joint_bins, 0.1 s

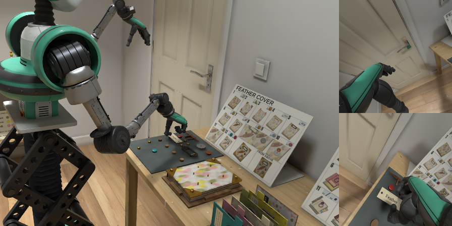R joints 21 11 -28 93 -3 -74 37, 531 -107 25, -1 1 -100, 99 -11 -1, 22, tips 17 21 107, 17 73 108, 6 43 74, -9 41 66, -21 39 59. L joints 59 30 -14 103 36 -112 20, 537 260 382, 0 0 -100, -100 0 0, 96, tips 15 12 123, 21 -106 124, 4 -106 125, -13 -107 122, -28 -104 102. Torso joints 321. Base. Camera -260 -1100 651, 56 74 -38, 81 -58 7

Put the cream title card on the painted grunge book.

129 129 127 127 129 128 129 59 128 128 128 128 128 128 128 128 128 128 128 128 128 128 128 128 128 128 128 128 128 128 255 128 128 128 128 128 128 128 128 128 128 128 128 128 128 128 128 128 128 128
